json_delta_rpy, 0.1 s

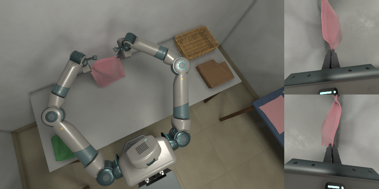R 774 -120 470, 30 26 -92, 95 -4 30, 3. L 773 111 471, 30 -6 -95, -95 -1 -30, 3. Base. Camera 105 32 1519, 29 -16 -94, -42 -91 3

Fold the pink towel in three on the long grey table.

{"right": {"position": {"x": 4.1, "y": 0.6, "z": -6.4}, "rotation": {"roll": -0.5, "pitch": 0.0, "yaw": -0.1}, "grip": 0.00}, "left": {"position": {"x": 3.9, "y": 0.5, "z": -6.5}, "grip": 0.00}}
